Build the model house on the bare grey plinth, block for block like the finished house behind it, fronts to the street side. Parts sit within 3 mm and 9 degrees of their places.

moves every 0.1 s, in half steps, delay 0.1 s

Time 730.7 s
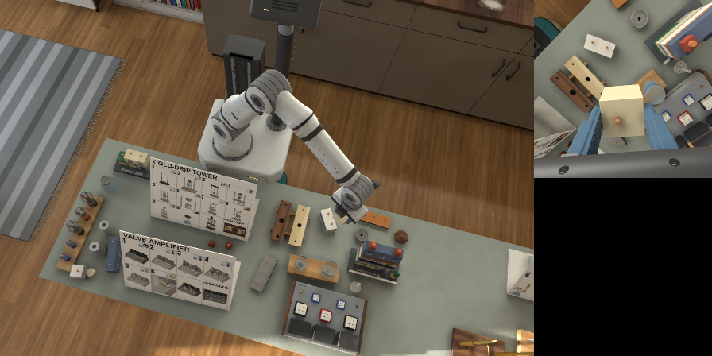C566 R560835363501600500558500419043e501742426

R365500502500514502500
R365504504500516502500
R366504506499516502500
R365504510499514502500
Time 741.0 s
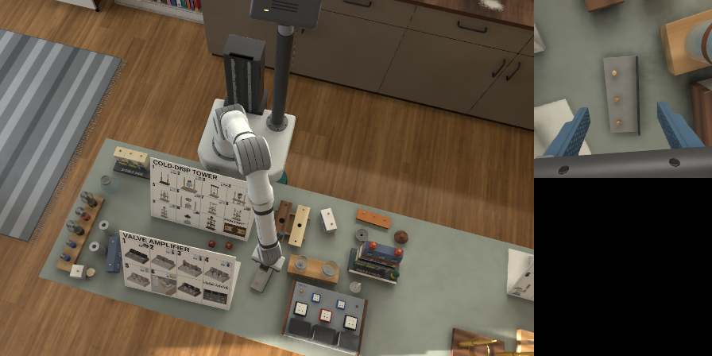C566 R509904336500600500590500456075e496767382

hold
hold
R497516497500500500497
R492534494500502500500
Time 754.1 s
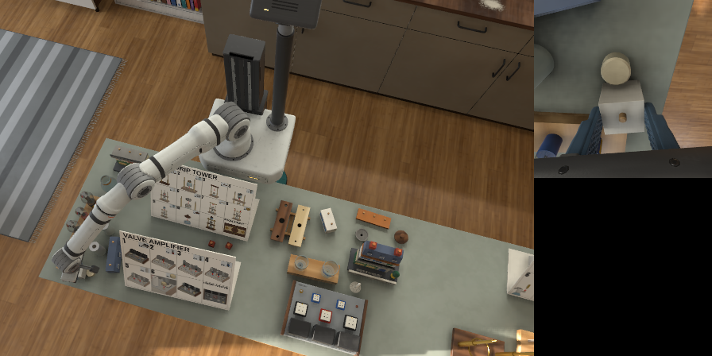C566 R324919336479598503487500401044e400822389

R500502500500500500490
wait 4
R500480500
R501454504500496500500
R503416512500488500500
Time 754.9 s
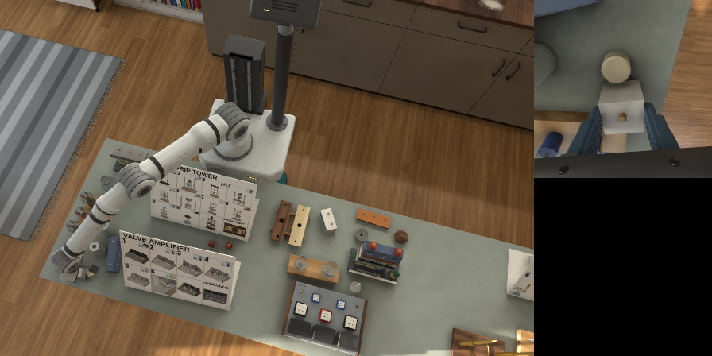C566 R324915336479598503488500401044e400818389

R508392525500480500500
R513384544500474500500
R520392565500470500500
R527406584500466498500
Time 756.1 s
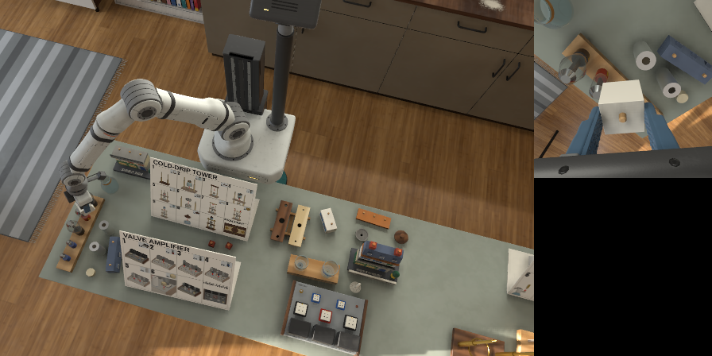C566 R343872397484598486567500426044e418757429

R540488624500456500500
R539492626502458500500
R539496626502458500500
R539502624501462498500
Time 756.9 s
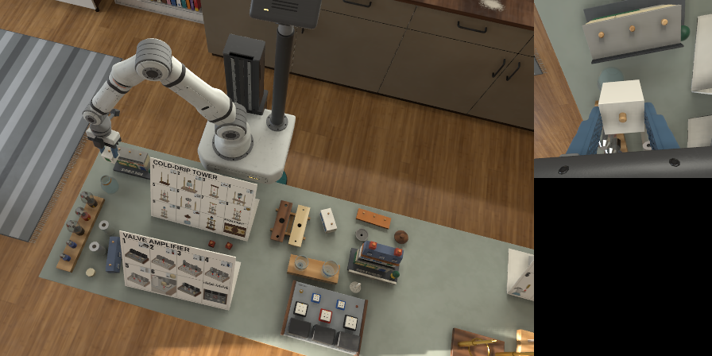C566 R358875445493598480595500469044e424749455

R511544538502490500500
R505528513502494500500
R501510504
hold
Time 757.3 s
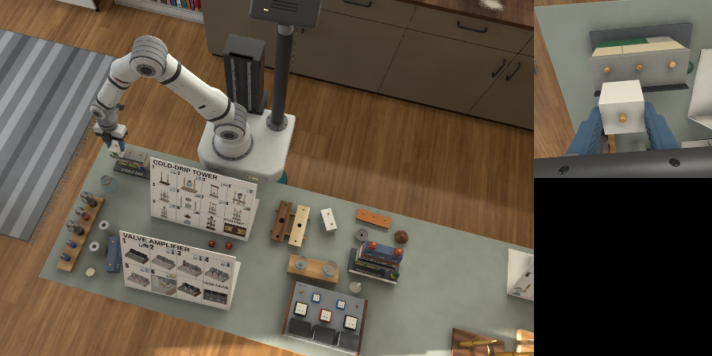C566 R360881450495598480597500474044e420752458

hold
R516500498
R535500500
R558502500498500500500
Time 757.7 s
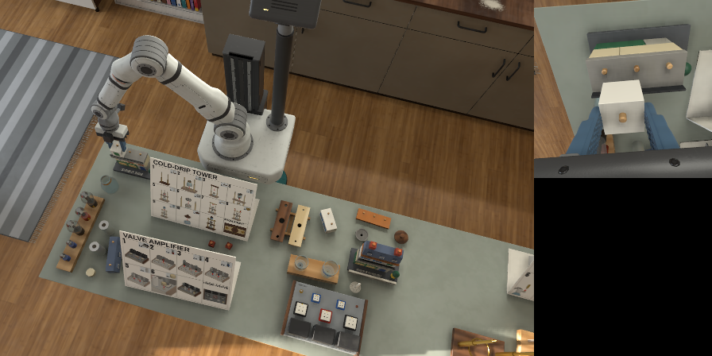C566 R363881450494598480596500474044e422751458

R572506501
R570514499
R555520499
R533524500
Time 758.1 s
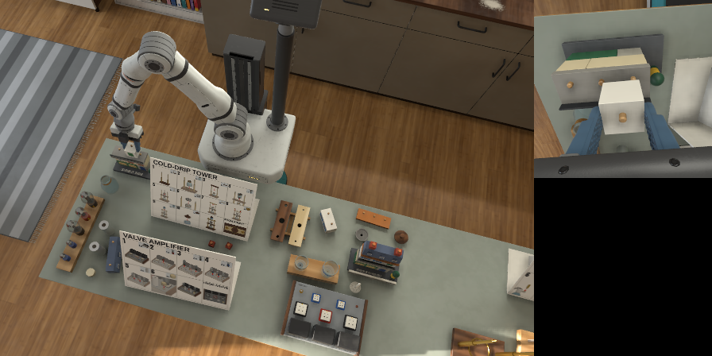C566 R377884450494598479596500474044e427748458

R513524501
R504520501
R500516500
R500512500
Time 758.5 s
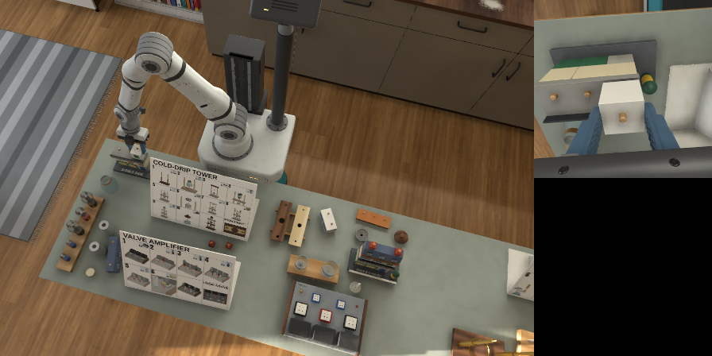C566 R379889450494598479596500474044e424749458

R500512500
R500508500
hold
hold
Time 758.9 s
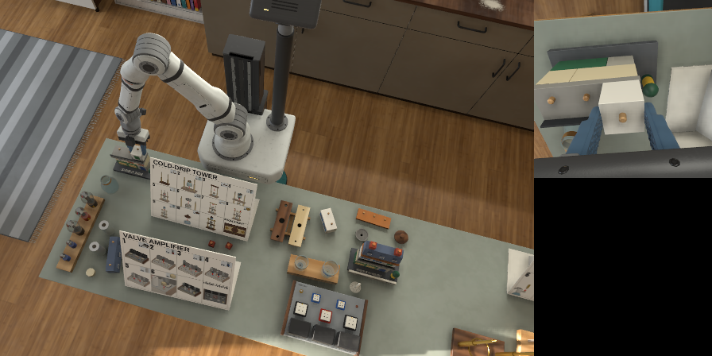C566 R378890450494598479596500474044e423750459

R500502500500500500515
R500500500
hold
hold
hold
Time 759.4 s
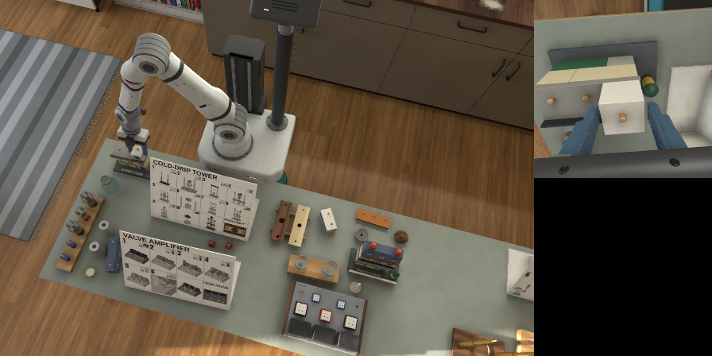C566 R379890450494598479596500474059e423750459

hold
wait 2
R500478500
R500452498
R501420498502498500500
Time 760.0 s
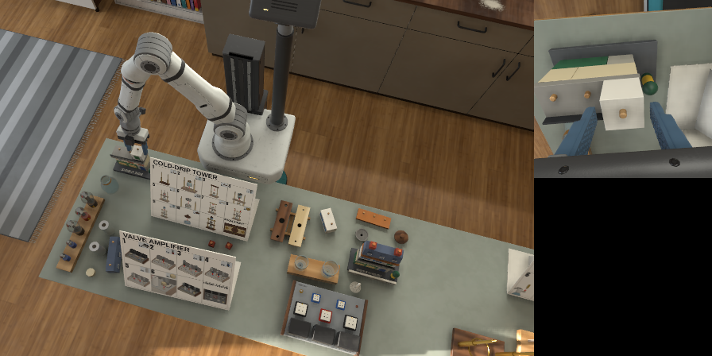C566 R378886450494598479596500474059e427748458

R503394495502494500500
R510378491504492499500
R517376486506492499500
R527378477506492499500
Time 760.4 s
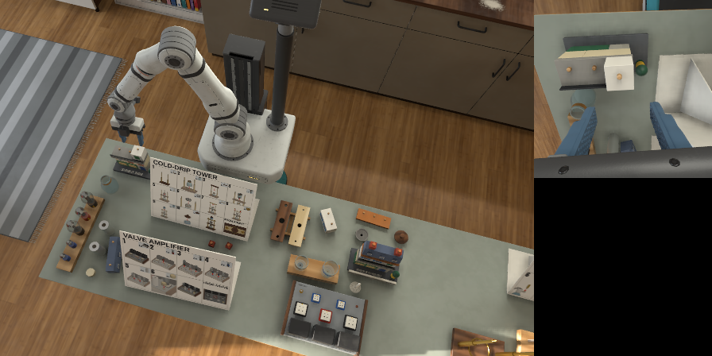C566 R381858448496598483598501479059e449739455

R536382469505490497503
R553396454505490497500
R566412441508490498500
R581438427508488498500
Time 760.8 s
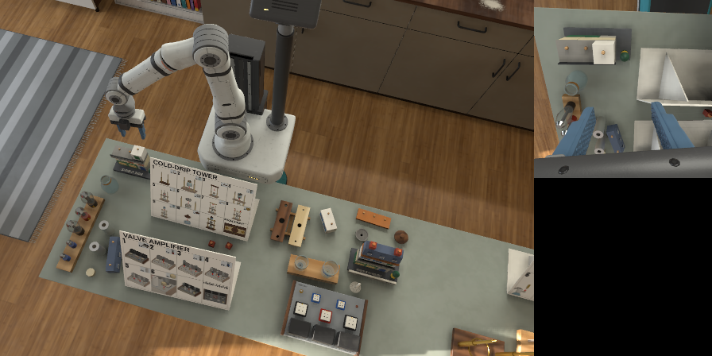C566 R391839440497599487599501485062e473735453

R591464418507488496500
R595490415507488496500
R597508415508488498500
R597524415506486499500
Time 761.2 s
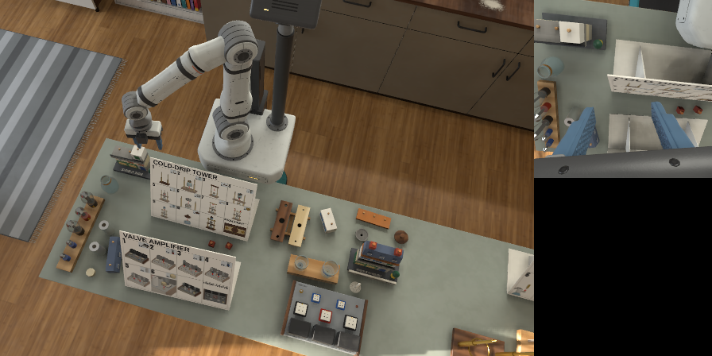C566 R411835423499600494600501494062e488736458

R597536417505486497500
R596544421507488496500
R598546423508488498500
R602546428506486499500
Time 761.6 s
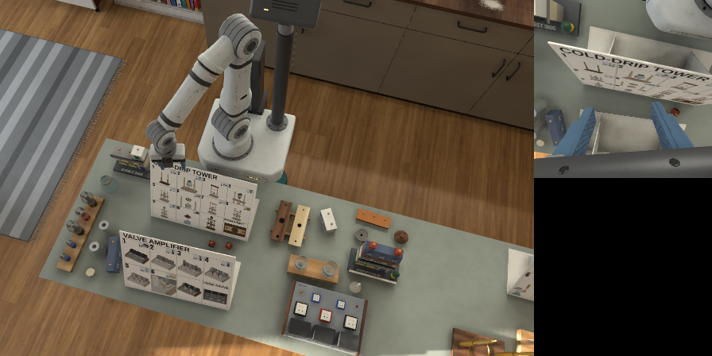C566 R432843406499600501600501503062e486736464

R605548433506486499500
R609548439506488499500
R611548442508488498503
R613548450505490497500
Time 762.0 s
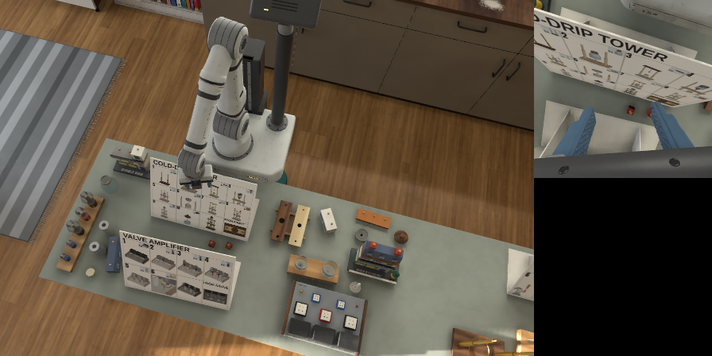C566 R457854392498600507599502513065e477735457

R617550455505490497500
R619550463506490499500
R620550467506490499500
R621548475505492497500
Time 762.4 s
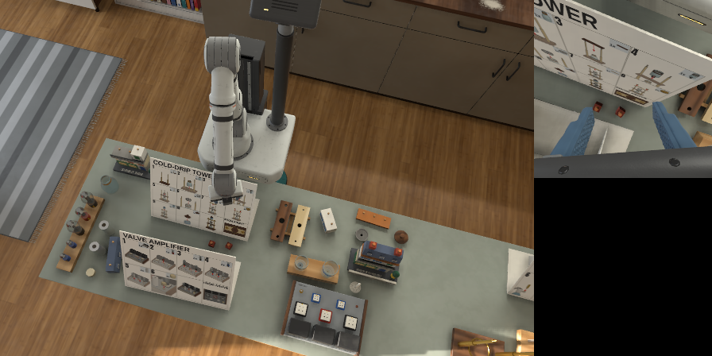C566 R478863385496599511598501519065e477736441

R623548480503492497500
R624548486503494497500
R626548492
R625548496
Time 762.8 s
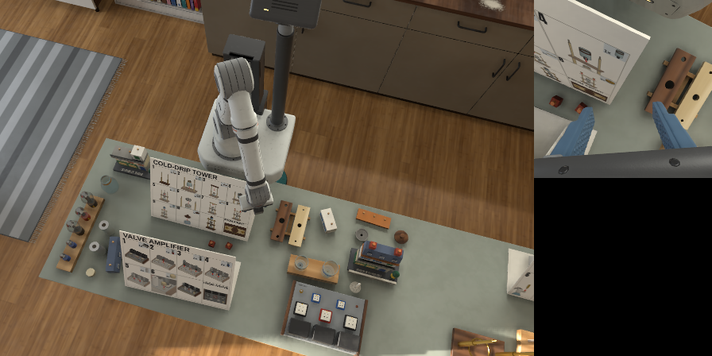C566 R504872382496599514597501523065e487739425

R624548501500500498500
R625548505
R625548507
R626548509
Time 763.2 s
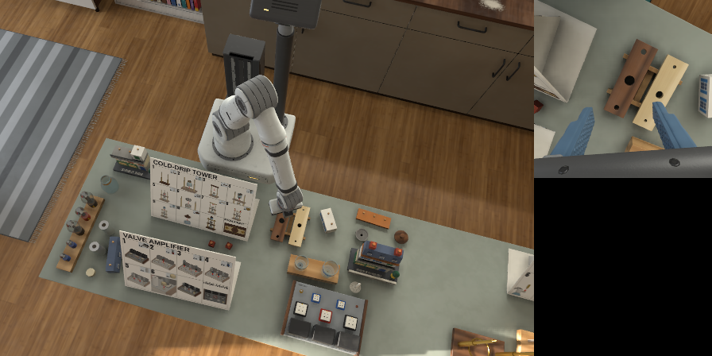C566 R530882383496599513597501523065e503746416

R624550509
R623552507
R621554508
R615558509
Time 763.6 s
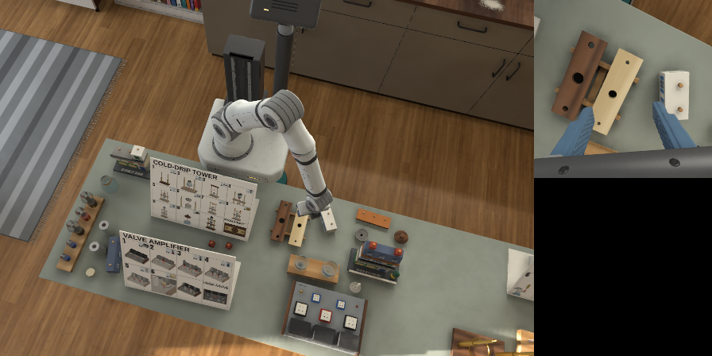C566 R556892385496599513597501523065e521756411

R605558507
R578552506
R548544505
R523526503
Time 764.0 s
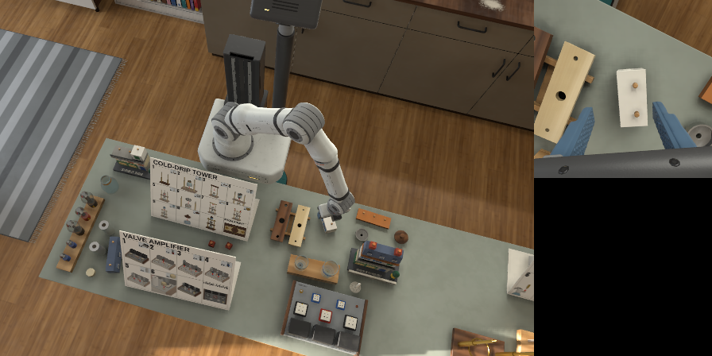C566 R573902386496599513597501523065e535767408

hold
hold
hold
R500516500500500500496
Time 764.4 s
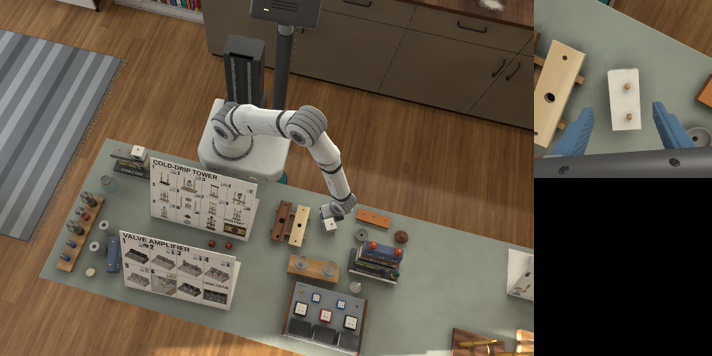C566 R573904386497599513597500523065e535768408

R502532500500502500500
R502550500
R500560502500502500500
R498560500
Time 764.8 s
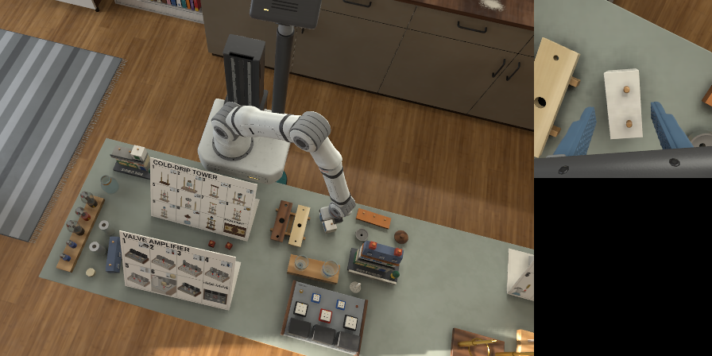C566 R574913386497599514598500522061e540775405

R500548500500500500497
R500532500
R500520500500500498460
R500512500500500500460
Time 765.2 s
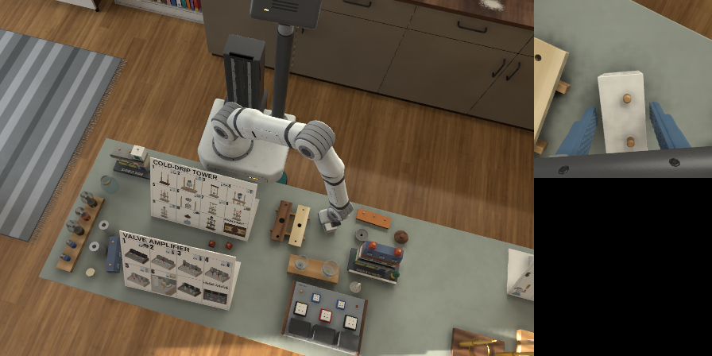C566 R574921386497599514598500522050e543780402

R498506500500500500460
R500504500500500500490
R500504500500500500490
R500504500500500500490
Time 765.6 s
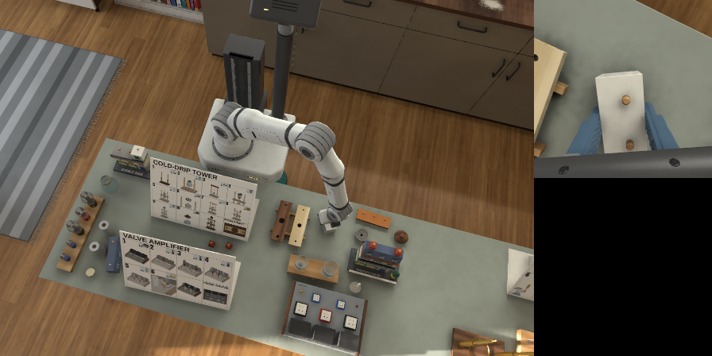C566 R574922386497599514598500522043e543781402

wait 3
R498480500
R498454500500498500500
R493416498500496500500
R486388495500494500500
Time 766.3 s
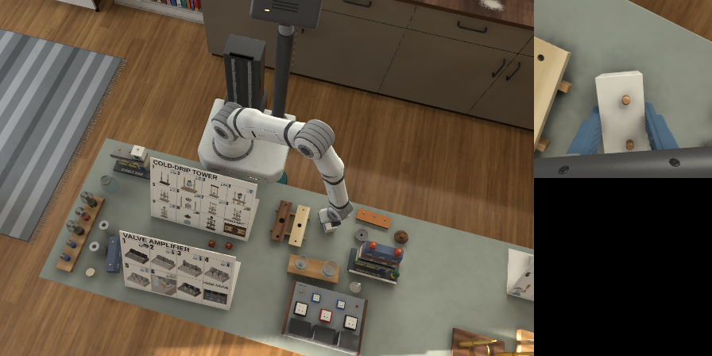C566 R573915386497599514597500523043e539774405

R472376488500492500500
R459376483500490500500
R441382479500488502500
R428392474500488502500
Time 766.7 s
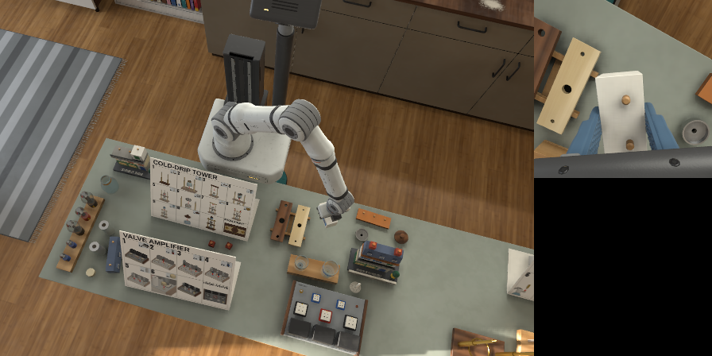C566 R567889383497599513596499529043e523756413

R412406470500488502500
R399420465500486502500
R390436461500486500500
R383448459500486500500
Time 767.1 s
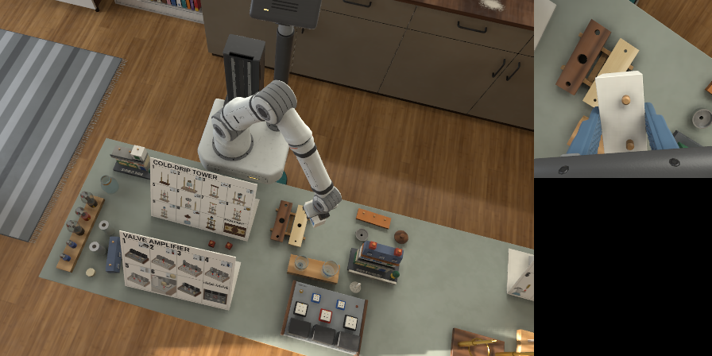C566 R547871376495599513593500538043e505746418

R379460458500484502500
R376468456500484502500
R374478457500484502500
R372482457499484502500
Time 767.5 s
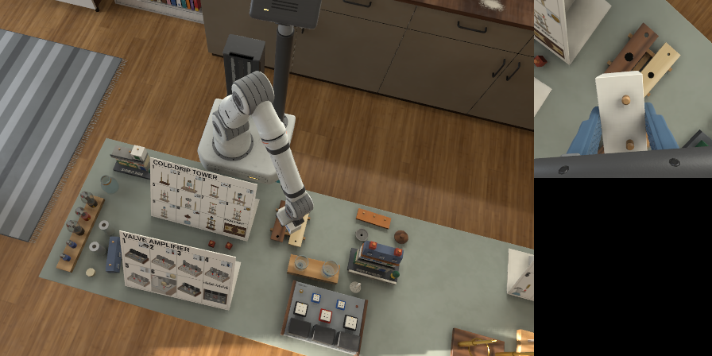C566 R522863367494599513588499548043e492742420

R371486459499482502500
R368488466500482502500
R366490475500482502500
R364488484499482502500
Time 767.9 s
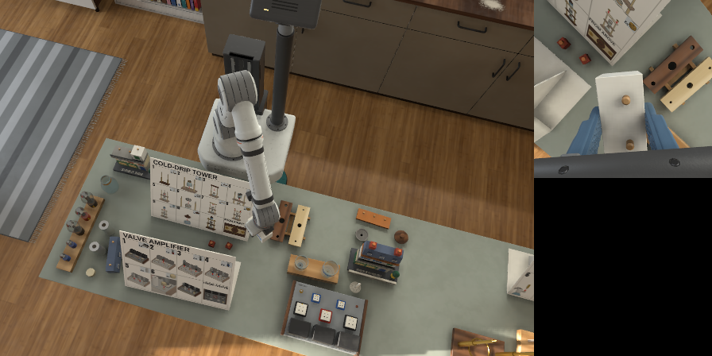C566 R491859359493599512580499560043e482741420

R365488494499482502500
R365488504500482502500
R366488514500482502500
R368486524500482502500
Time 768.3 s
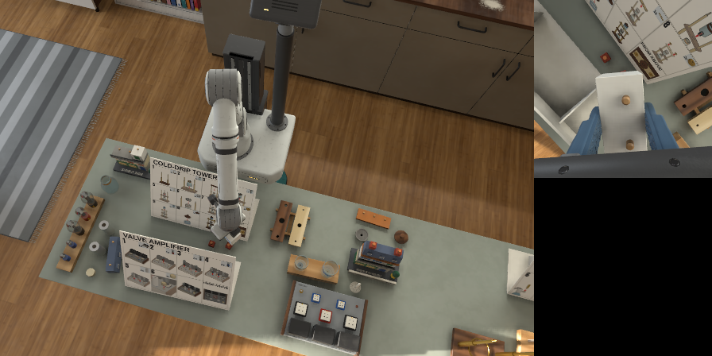C566 R466857358491599510573499568043e473739423

R371486538500482502500
R374488547500482502500
R378488558499482502500
R383486568500482502500
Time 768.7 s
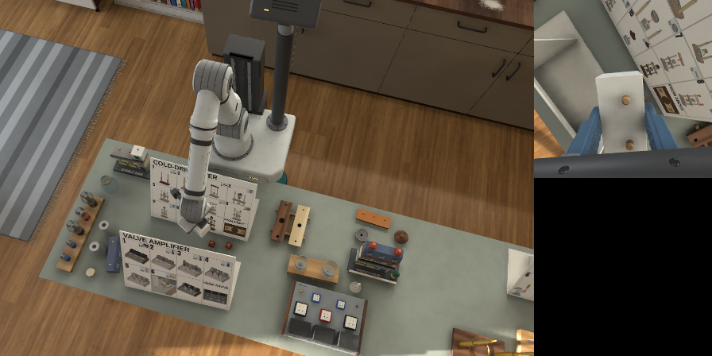C566 R439855366490599509563499577043e467738430

R389486578500482502500
R395488583500482502500
R399490591500484502500
R401490594500484502500
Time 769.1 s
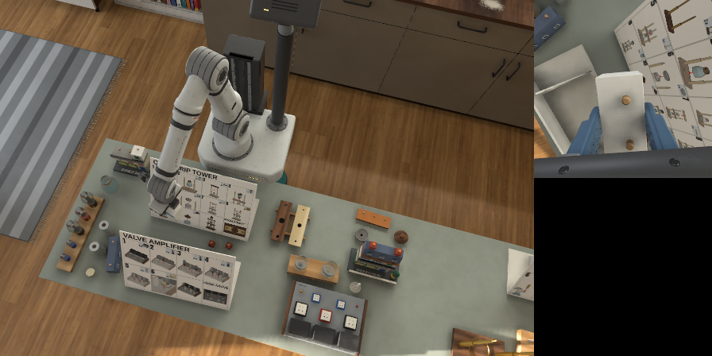C566 R416852383489599507553500585043e465737439

R404492597500484502500
R409498598502484501500
R409506598502486501500
R407514599502486501500
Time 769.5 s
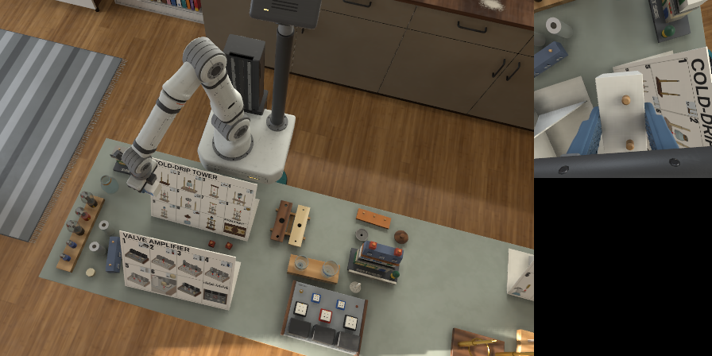C566 R396851403488599505543500590043e461736443

R409524598500486502500
R412538596500488502500
R420558587502488501500
R428578577502488501500
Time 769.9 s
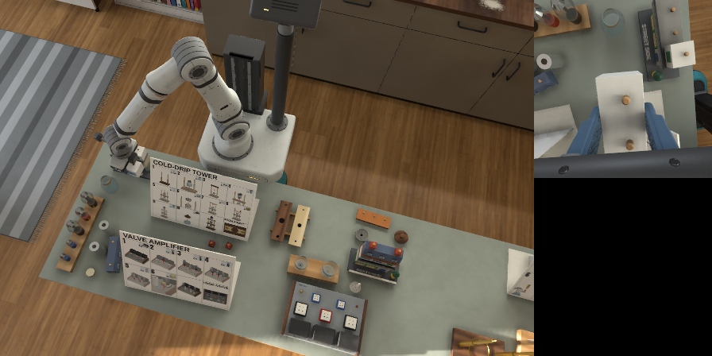C566 R378858423488599504534500594043e448739444

R444596559500490502500
R463606542500492502500
R479590522500494502500
R492564508500496502500
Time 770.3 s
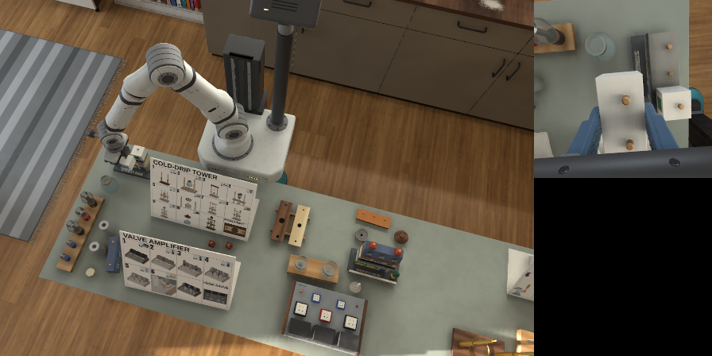C566 R367878434487599504528500596043e429747444

R499534502
hold
hold
hold
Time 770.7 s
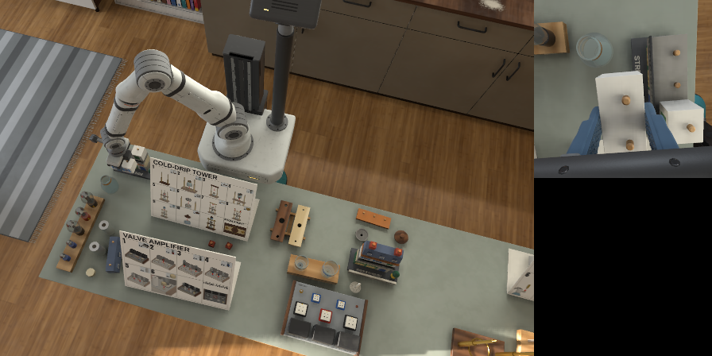C566 R366884435486599504526500596043e425749443

R490500511
R477500522
R465500541
R462500557
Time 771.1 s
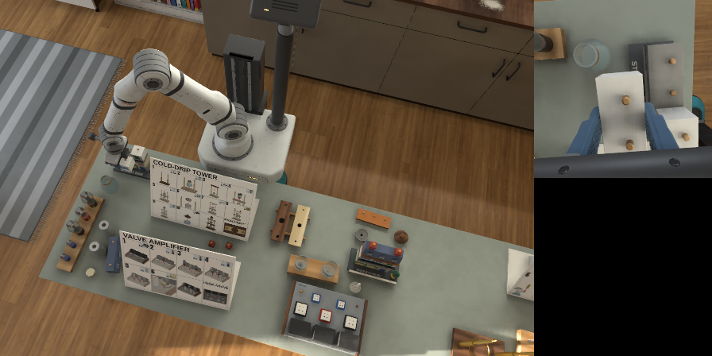C566 R362884439487599503526500596043e423750445

R480502569
R499508570502500500500
R510516557
R513524538
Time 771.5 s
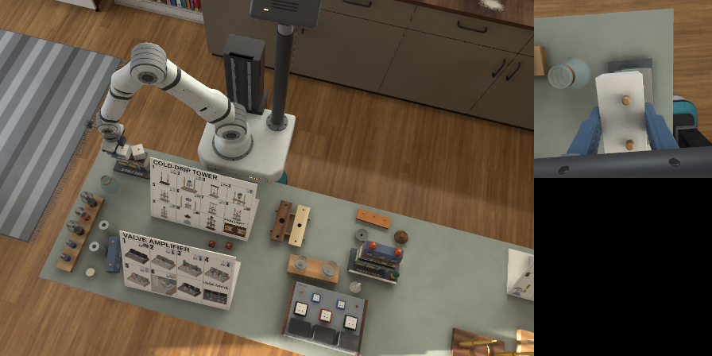C566 R360887454487599504526500596043e420752452

R511524518
R505520505
R504516499500500498500
R504514499
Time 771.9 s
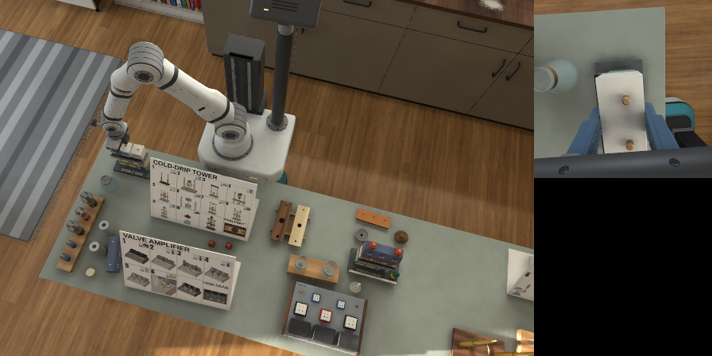C566 R361891456487599504526500597043e417754453

R504514499
R504516499
hold
hold
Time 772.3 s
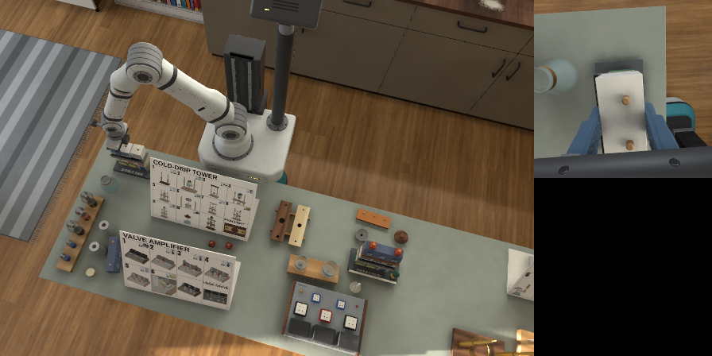C566 R361891456486599504526500597043e417754453

R504508499
R504500499
R503496497
R503496495
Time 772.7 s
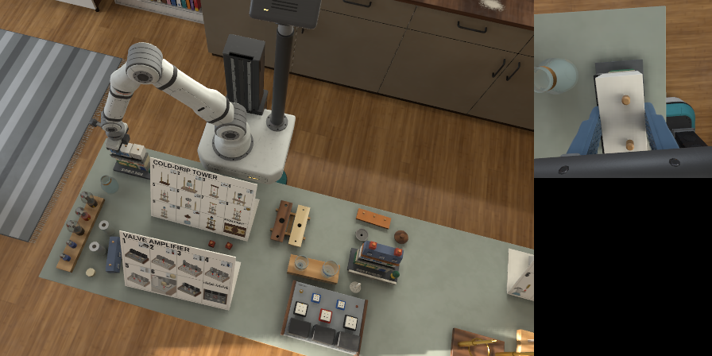C566 R361891456487599504526500597043e417754453

hold
R503500497
R503504497
R503508497
